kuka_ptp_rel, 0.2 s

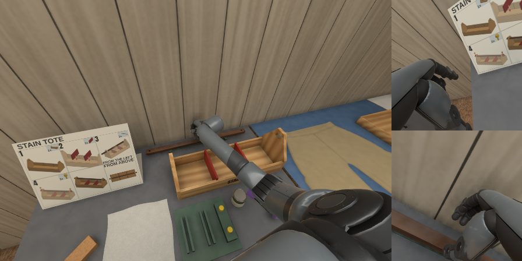R joints 22 24 -14 72 19 -46 29, 696 -299 78, 15 17 -97, 98 -18 12, 46, tips 16 15 123, 26 78 125, 6 78 125, -13 41 67. L joints -27 59 13 130 37 -65 41, 443 445 217, 0 -1 -100, -96 -28 0, 70, tips 16 12 122, 29 -105 124, 6 -44 77, -13 -40 66. Torso joints 762. Base. Head -25 44. Camera 124 -35 721, 65 -30 -69, -42 -91 0

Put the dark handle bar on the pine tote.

R: PTP_REL {A1 0.02, A2 -0.15, A3 -0.08, A4 -0.49, A5 -0.10, A6 0.45, A7 -0.04}
R: GRIP(46.0)
R: SET_thumb({thumb_x 0.4, thumb_y 1.0, thumb_z 0.0})
L: GRIP(68.9)
L: SET_thumb({thumb_x -0.1, thumb_y -2.8, thumb_z 0.5})
L: SET_index({index_x -0.5, index_y 3.1, index_z 0.4})
